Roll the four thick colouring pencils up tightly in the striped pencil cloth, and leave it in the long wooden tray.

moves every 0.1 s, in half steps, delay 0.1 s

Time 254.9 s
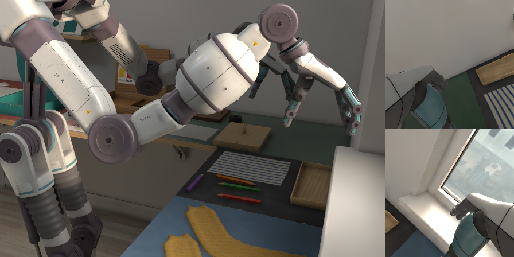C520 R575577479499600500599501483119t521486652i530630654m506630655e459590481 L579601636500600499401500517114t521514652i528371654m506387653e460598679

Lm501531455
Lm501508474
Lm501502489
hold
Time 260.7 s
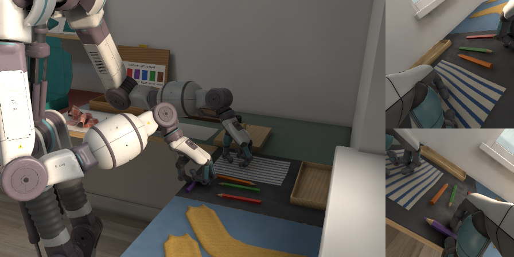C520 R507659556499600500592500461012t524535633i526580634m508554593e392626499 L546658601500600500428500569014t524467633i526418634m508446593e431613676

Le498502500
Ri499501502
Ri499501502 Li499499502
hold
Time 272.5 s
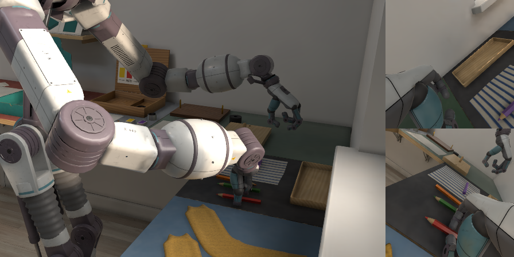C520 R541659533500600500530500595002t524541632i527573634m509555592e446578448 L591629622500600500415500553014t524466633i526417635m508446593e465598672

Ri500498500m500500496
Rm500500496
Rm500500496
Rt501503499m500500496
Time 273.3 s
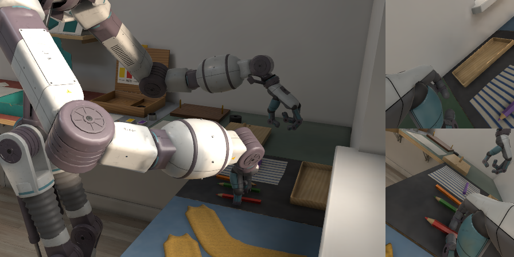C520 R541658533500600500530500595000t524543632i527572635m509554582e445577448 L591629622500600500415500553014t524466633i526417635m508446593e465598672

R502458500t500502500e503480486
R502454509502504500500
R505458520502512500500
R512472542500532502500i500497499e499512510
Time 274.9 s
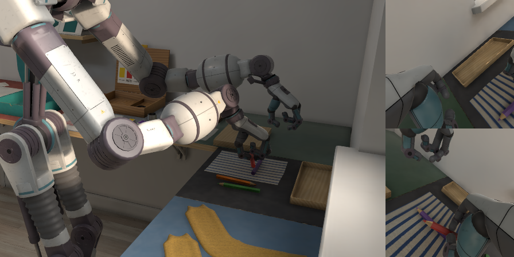C520 R557647583499600501599501487000t524544633i527572635m509555581e454601499 L591629622500600500415500553014t524466633i526417635m508446593e465598672

R510534542497530497500
R504538516
R500536502
R500524500500500500500
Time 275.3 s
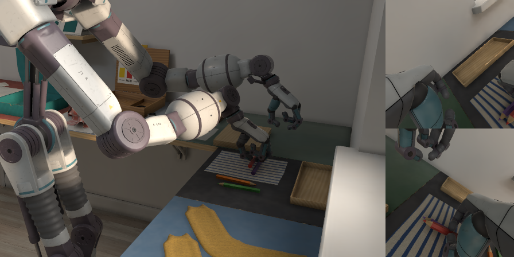C520 R560653593500600500592500462000t524544633i527572635m509555581e456602518 L591629622500600500415500553014t524466633i526417635m508446593e465598672

hold
R500502502
hold
hold
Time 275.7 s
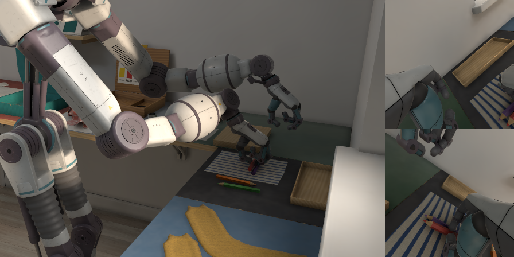C520 R560655593500600500592500462000t524544633i527572635m509555581e455603518 L591629622500600500415500553014t524466633i526417635m508446593e465598672

Rt500501500i500498499
Rt500501500i500499500
Rt500499500i500501500
hold
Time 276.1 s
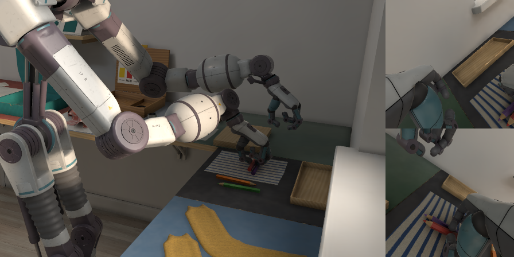C520 R560655593500600500592500462000t524543633i527572635m509555581e455603518 L591629622500600500415500553014t524466633i526417635m508446593e465598672

Rt500498500i500502500
Rt500498500
Rt500495500i499505500m500500501
Rt500493500i499509500m500499506
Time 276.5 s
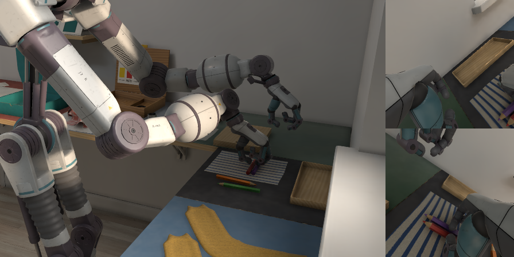C520 R560655593500600500592500462002t524542633i527573635m509555581e455603518 L591629622500600500415500553014t524466633i526417635m508446593e465598672

Rt500495500i499510500m500499509
Ri499508500m500499509
Rm500500506
hold
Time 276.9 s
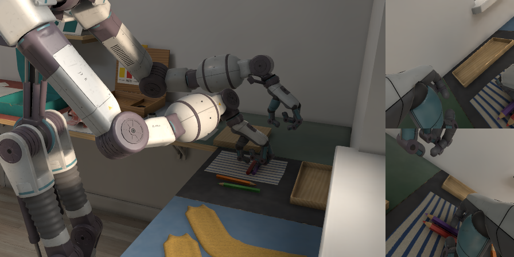C520 R560655593500600500592500462013t524536633i526584635m509554590e455603518 L591629622500600500415500553014t524466633i526417635m508446593e465598672

R500488500
R500464500i500499501m500500501
R498448491500492500500i500498501
R491454477500476500500i500497500e504492443
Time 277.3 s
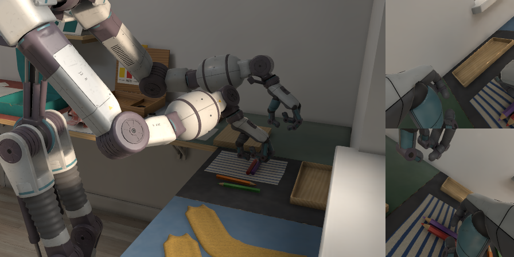C520 R560650593500600500593500462013t524536633i525585635m509554592e456603518 L591629622500600500415500553014t524466633i526417635m508446593e465598672

R484472459500458500500i500497500e495494406
R478490441500438500500e485490372
R473500427500424502500i500499500e477480354
R470502422501418502500e478464350
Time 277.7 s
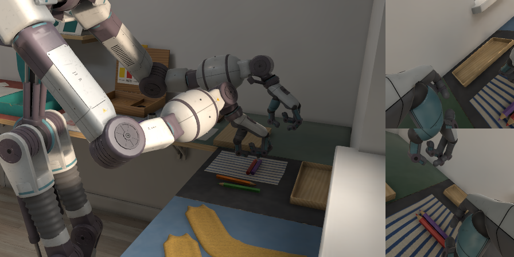C520 R556645583500600499600500497012t524536633i526581635m509554593e455601500 L591629622500600500415500553014t524466633i526417635m508446593e465598672

R470502422504418501500e482450357
R472504423504418501500
R471506425501420502500
R473502427501424502500
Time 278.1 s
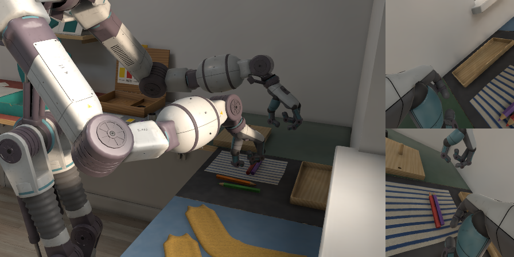C520 R550646567501600499585500553011t524536633i526581635m509554593e452592471 L591629622500600500415500553014t524466633i526417635m508446593e465598672

R475504428503426503500
R476504430503428503500
R479504435503432503500e513446458
R486500459501456502500e512464476
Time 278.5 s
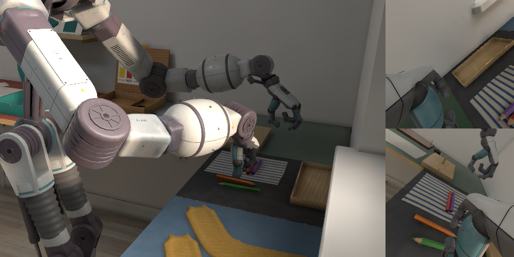C520 R545647553501600499546500589011t524536633i526581635m509554593e452578455 L591629622500600500415500553014t524466633i526417635m508446593e465598672

R496500483501482502500
hold
hold
R500518500
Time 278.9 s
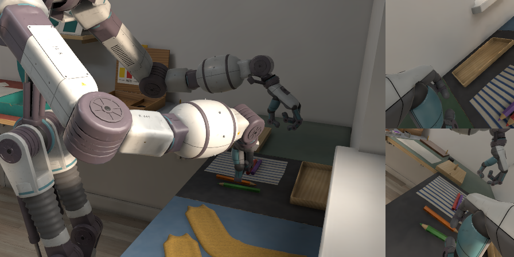C520 R543647550500600500533500595011t524536633i526581635m509554593e454574452 L591629622500600500415500553014t524466633i526417635m508446593e465598672

R500538502
R497550503500498502500
R500542502
R500526494
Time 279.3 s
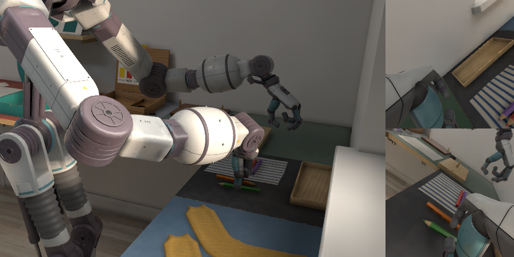C520 R543654550499600500532500595011t524536633i526581635m509554593e454576454 L591629622500600500415500553014t524466633i526417635m508446593e465598672

R495510488
R494502484
R494504484
R497510489
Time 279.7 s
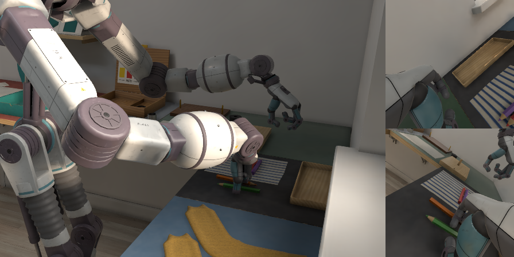C520 R542657548499600500532500595011t524536633i526581635m509554593e452578454 L591629622500600500415500553014t524466633i526417635m508446593e465598672

R499518496
R500516500
R500506500
hold
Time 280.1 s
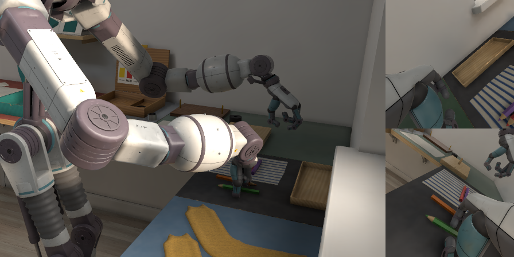C520 R542659547499600500532500595011t524536633i526580634m509554593e451578454 L591629622500600500415500553014t524466633i526417635m508446593e465598672

hold
Ri500500501
Rt500504500i500496501
hold
Ri500496501
Rt500502500i500496501
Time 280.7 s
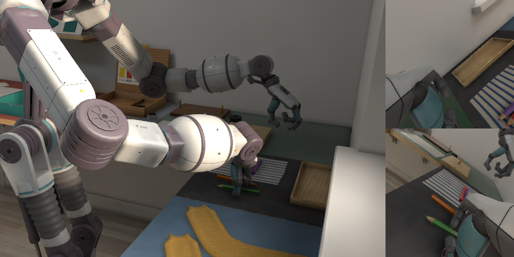C520 R542659547499600501532500595007t524538633i526577635m509554593e451578454 L591629622500600500415500553014t524466633i526417635m508446593e465598672

Rt500502500i500496501
Rt500502500i500496501
Rt500503500i500496501
Rt500499500i500501500
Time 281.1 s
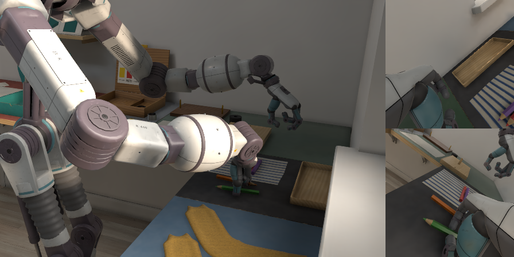C520 R542659547499600501532500595002t524540633i527573635m509554593e451578454 L591629622500600500415500553014t524466633i526417635m508446593e465598672

Rt500501499i500499499m500500499
Rt500502498m500499496
Rt500503499i500497500
Rm500500496
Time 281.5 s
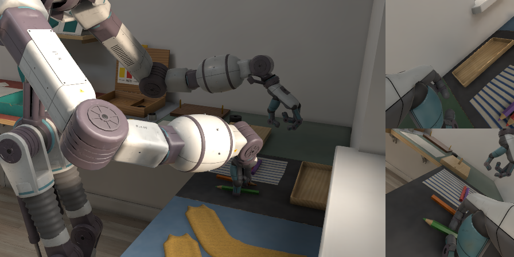C520 R542659547499600500532500595002t524541633i527572634m509554592e451578454 L591629622500600500415500553014t524466633i526417635m508446593e465598672

Rm500500496
Rm500500496
Rt501503499m500500496
R499494498m500500496
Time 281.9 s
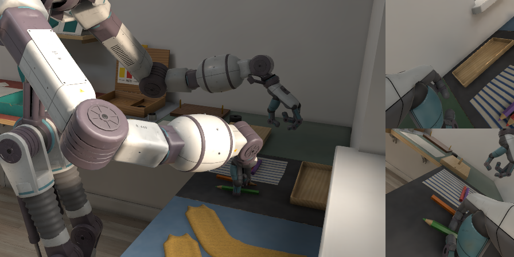C520 R542659547499600500532500595001t524541633i527572635m509553586e451578454 L591629622500600500415500553014t524466633i526417635m508446593e465598672

R499482498m500501497
R500468498i500497499m500501498
R501460502t500503500m500502498e505478487
R502456509500504500500i501497499m500501499
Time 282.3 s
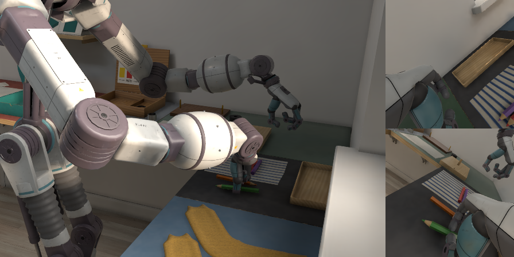C520 R542655546500600500532500595000t525543632i527571635m509554582e451577452 L591629622500600500415500553014t524466633i526417635m508446593e465598672

R506458518500512500500
R510474535500532500500i501496498e496516509
R516488551500554500500t500503499e492534525
R517498564500566500500e494546540
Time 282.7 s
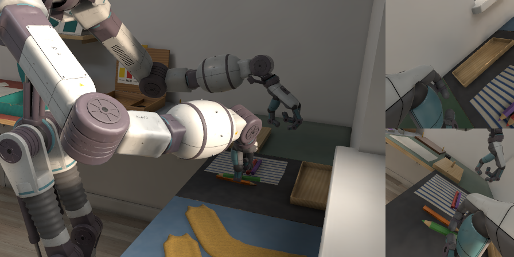C520 R544647550500600500542500591000t525543633i528571635m509555581e452575452 L591629622500600500415500553014t524466633i526417635m508446593e465598672

R523494572500570500500
R522500576500572500500
R524500578499574498500
R524498578499574496500
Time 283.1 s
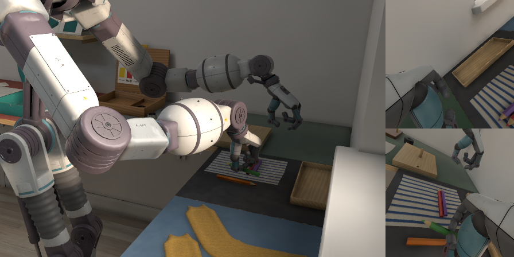C520 R547647564498600500580502560000t524543633i527571635m509555581e452586463 L591629622500600500415500553014t524466633i526417635m508446593e465598672

R524500578499576498500
R524502576499576498500
R526500579497576497500e520536643
R523504572496572499500e524522642
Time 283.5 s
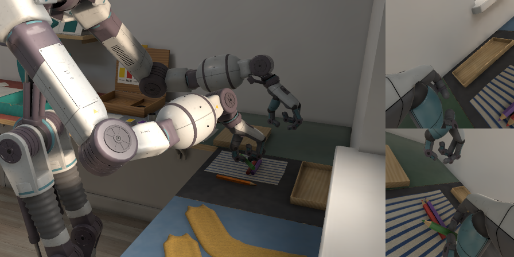C520 R553646580499600502600501509000t524543633i527571635m509555581e452599488 L591629622500600500415500553014t524466633i526417635m508446593e465598672

R521506565496568499500e521512639
R513522547496550499500e509508603
R506534526e502504556
R502540509e495504519
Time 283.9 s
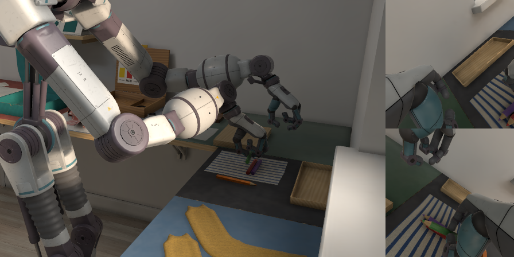C520 R556648592499600501594502467000t524543633i527571635m509555581e456602514 L591629622500600500415500553014t524466633i526417635m508446593e465598672

R500532502
R500518500
hold
hold
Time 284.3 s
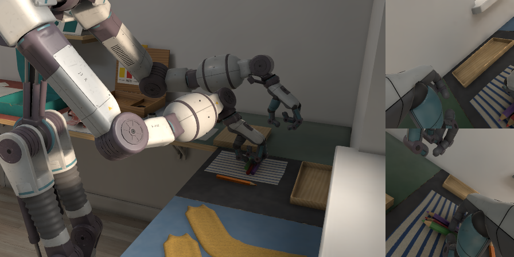C520 R557654594499600500592500462000t524543633i527571635m509555581e455603517 L591629622500600500415500553014t524466633i526417635m508446593e465598672

hold
hold
Rt500501499i500498499
Rt500499500i500501500
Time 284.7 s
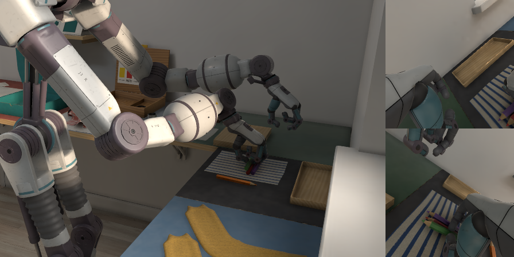C520 R557655594500600500593500462000t524543633i527571635m509555581e455603517 L591629622500600500415500553014t524466633i526417635m508446593e465598672

hold
Rt500499500i500501500
Rt500499500i500501500
Rt500497500i500502500
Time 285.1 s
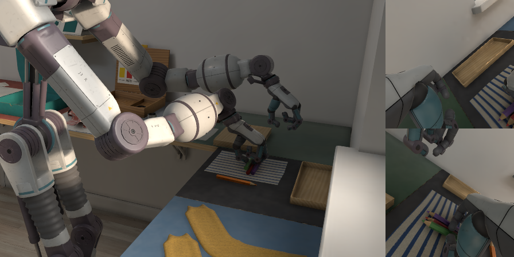C520 R557655594500600500593500462001t524542633i527572635m509555581e455603517 L591629622500600500415500553014t524466633i526417635m508446593e465598672

Rt500494500i499507500m500500502
Rt500493500i499509500m500499506
Rt500496500i499507500m500500507
Rm500500507
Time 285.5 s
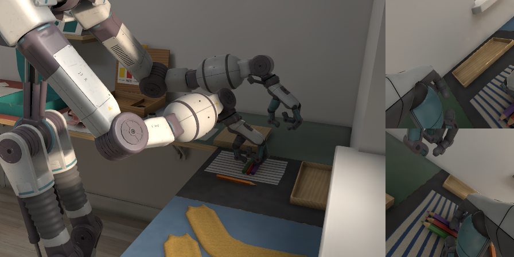C520 R557655594500600500593500462009t524537633i527578635m509555583e455603517 L591629622500600500415500553014t524466633i526417635m508446593e465598672

Rm500500506
hold
R500482500m500500503
R500458500
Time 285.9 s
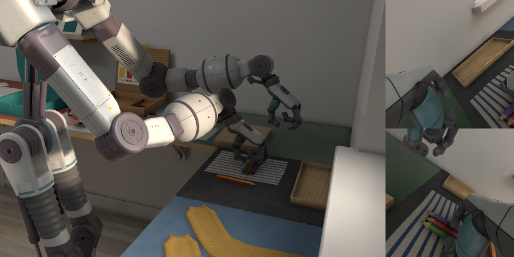C520 R557655594500600500593500462012t524535633i526581635m509554592e455603517 L591629622500600500415500553014t524466633i526417635m508446593e465598672

R496450493500492500500
R490460481500478500500
R484478465500456500500e496492410
R481490454500436500500e491484380
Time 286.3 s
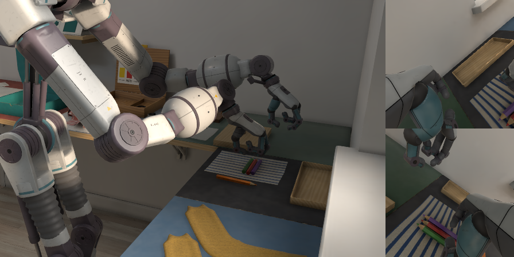C520 R556646592500600500596500472012t524535633i526581635m509555593e456602513 L591629622500600500415500553014t524466633i526417635m508446593e465598672

R477500445502426500500e486476369
R475502444501424502500e485468370
R475504444501422502500e492458376
R477504445502422500500e496448384
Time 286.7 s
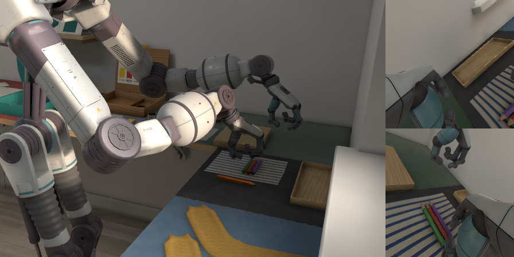C520 R551645581500600499597500525012t524535633i526581635m509555593e454598487 L591629622500600500415500553014t524466633i526417635m508446593e465598672

R477504443504424501500
R478502441503424503500
R476504440503424503500
R477504443501426502500
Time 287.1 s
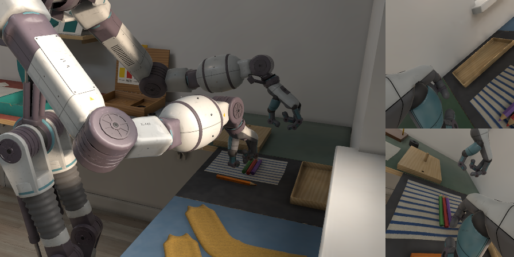C520 R546646569501600499569500573012t524535633i526581635m509555593e454586466 L591629622500600500415500553014t524466633i526417635m508446593e465598672

R486502459501446502500
R495500480501474502500
hold
hold
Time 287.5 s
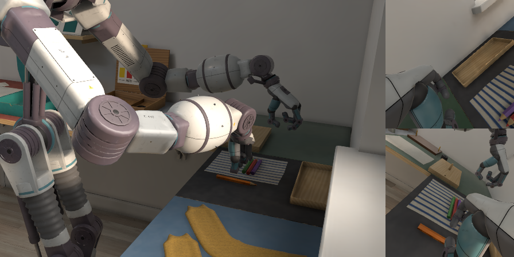C520 R543646562501600500543500590012t524535633i526581635m509555593e456577458 L591629622500600500415500553014t524466633i526417635m508446593e465598672

R502504500
R500520502
R497540503
R497548503500498500500
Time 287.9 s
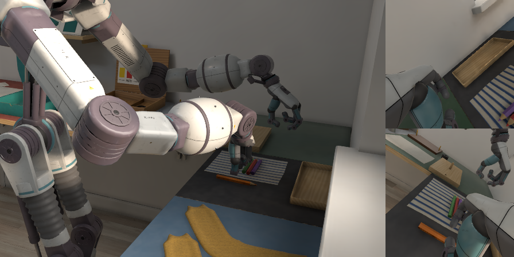C520 R543649563500600500543500590012t524535633i526581635m509555593e456578458 L591629622500600500415500553014t524466633i526417635m508446593e465598672

R500544502
R502536500
R500532500
hold
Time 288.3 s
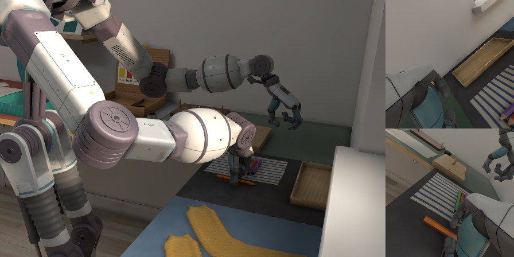C520 R543658563500600500542500591012t524535633i526581635m509555593e455581461 L591629622500600500415500553014t524466633i526417635m508446593e465598672

R498506500
Ri499501501
hold
Rt500501500i500500501
Rt500505500i500496501
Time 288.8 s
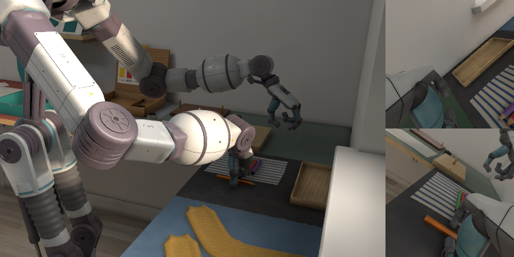C520 R543659563500600500542500591012t524535633i526581634m509555593e455582462 L591629622500600500415500553014t524466633i526417635m508446593e465598672

hold
Ri500496501
Ri500496501
Rt500501500
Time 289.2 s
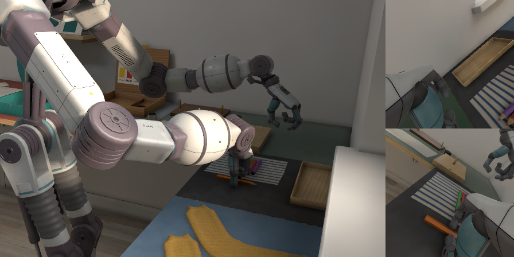C520 R543659563500600500542500591005t524540633i527576634m509555593e455582462 L591629622500600500415500553014t524466633i526417635m508446593e465598672

Rt500502500i500496501
Rt500503500i500496501
Rt500499500i500501501
Rt500501499i500500499m500500499
Rt500502498i500499499m500499496
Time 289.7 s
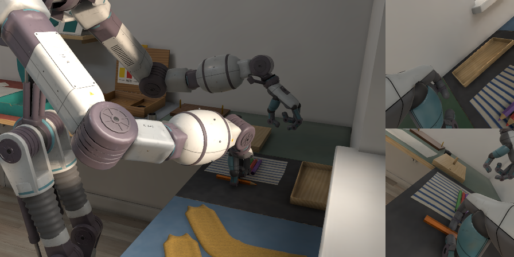C520 R543659563500600500542500591002t524541633i527572635m509555593e455582462 L591629622500600500415500553014t524466633i526417635m508446593e465598672

Rt500502499
Rt500503499i500498500m500500496
Rt500502500m500500496
Rm500500496
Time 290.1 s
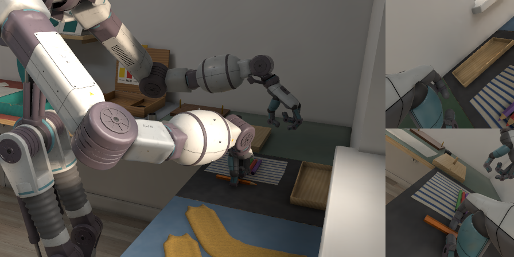C520 R543659563500600500542500591001t524542632i527573634m509554589e455582462 L591629622500600500415500553014t524466633i526417635m508446593e465598672

Rm500500496
R500494498i500498500m500500496
R500482498
R500468500t500503499m500501497
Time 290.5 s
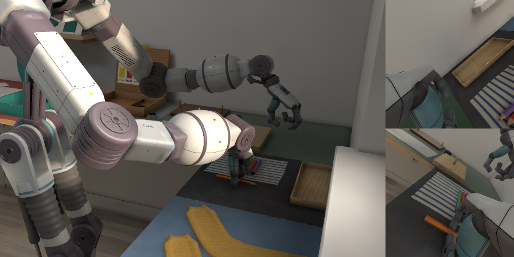C520 R543659563500600500542500591001t524542632i527573634m509554584e455582462 L591629622500600500415500553014t524466633i526417635m508446593e465598672

R500460502i500498500
R503456505500504502500
R509458513500512502500i500497499
R518470527500534500500t500503500
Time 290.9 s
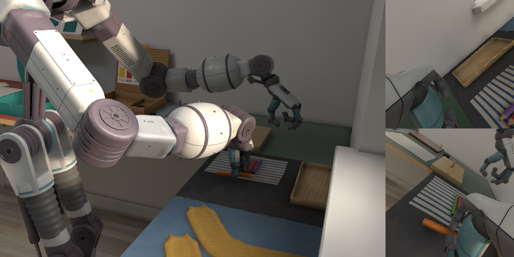C520 R543651563500600500543500590000t524543632i527571635m509555581e456579460 L591629622500600500415500553014t524466633i526417635m508446593e465598672

R525488539500558500500
R529498549502570500500
R534498554500574498500i501496499
R535498556499574498500e498556588
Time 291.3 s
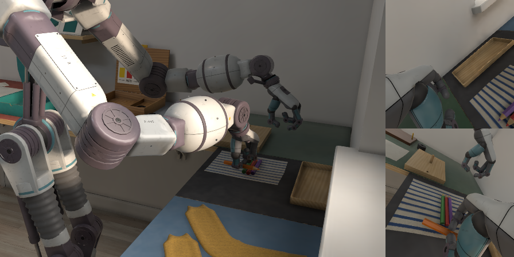C520 R547647569499600500567501574000t524543633i527571635m509555581e456584466 L591629622500600500415500553014t524466633i526417635m508446593e465598672

R535500558499576498500e503552602
R535500556499576498500e509546614
R533504556498576500500e510540624
R532504551498576500500e513530629
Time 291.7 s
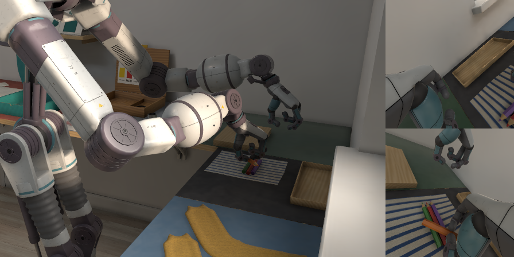C520 R554646580499600501596501529000t524543633i527571636m509555581e456595486 L591629622500600500415500553014t524466633i526417635m508446593e465598672

R530508547497572497500e514520625
R520522534497548497500
R511536521496520499500
R507536506
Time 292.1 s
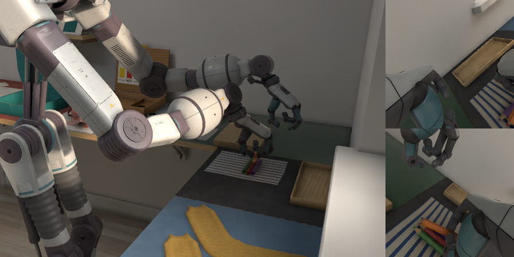C520 R561649591499600501597501475000t524543633i527571636m509555581e459600510 L591629622500600500415500553014t524466633i526417635m508446593e465598672

R502528500
R498516500
hold
R500502502
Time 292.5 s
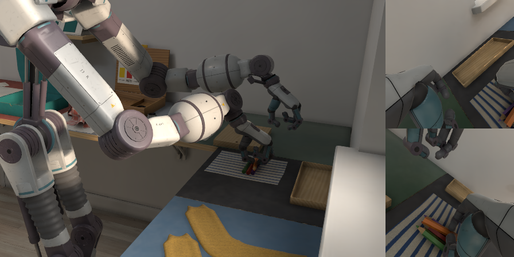C520 R562654592499600500596501473000t524543633i528571636m509555581e458600513 L591629622500600500415500553014t524466633i526417635m508446593e465598672

hold
hold
hold
Rt500502499i500498499
Rt500501500i500499500
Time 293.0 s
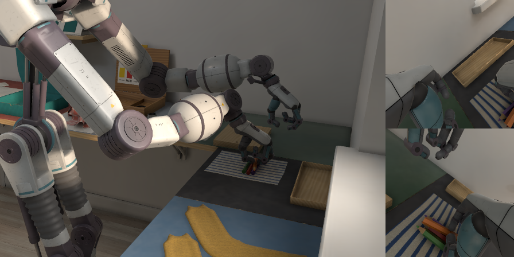C520 R562654592500600500596500474000t524543633i528571636m509555581e458600513 L591629622500600500415500553014t524466633i526417635m508446593e465598672

Rt500499500i500501500
hold
Rt500498500i500502500
Rt500498500i500502500
